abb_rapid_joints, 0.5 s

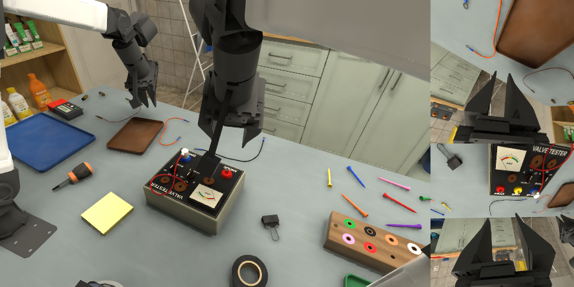R joints 47 -5 97 64 104 30, 286 -89 181, 45 13 -89, -25 97 1, 49. L joints 8 20 91 44 94 28, 483 230 81, 42 1 -91, -33 93 -15, 22. Camera -30 -184 441, 72 28 -63, 38 -93 2
T_ROB_R: MoveAbsJ [46.8,-5.2,97.1,63.9,104.0,29.7], vmax, fine, tool0;
T_ROB_R: g_MoveTo 48.5;
T_ROB_L: MoveAbsJ [8.0,20.2,91.0,44.1,93.8,28.3], vmax, fine, tool0;
T_ROB_L: g_MoveTo 22.1;

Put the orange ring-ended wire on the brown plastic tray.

T_ROB_L: MoveAbsJ [13.9,24.3,89.6,37.0,100.5,14.5], vmax, fine, tool0;
